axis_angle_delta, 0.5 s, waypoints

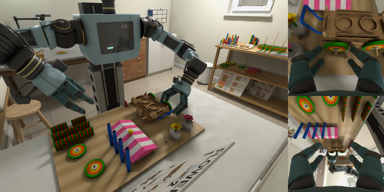R 409 -290 195, 1 59 -81, -100 1 0, 70, tips 18 -43 131, 19 43 131, -19 42 131, -19 -42 131. L 455 63 44, -2 -65 -76, -100 -1 4, 66, tips 18 41 131, 19 -41 131, -19 -40 131, -19 40 131. Base. Camera 829 -360 429, -69 51 -51, 59 80 0

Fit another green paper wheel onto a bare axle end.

right gripper: 7.0; thumb: 0.0 0.0 0.0; index: 0.0 0.0 0.0; middle: 0.0 0.0 0.0; ring: 0.0 0.0 0.0
left position: 0.1 0.8 0.0; gripper: 6.5; thumb: 0.0 0.0 0.0; index: 0.0 0.0 0.0; middle: 0.0 0.0 0.0; ring: 0.0 0.0 0.0
base: 0.0 0.0 0.0
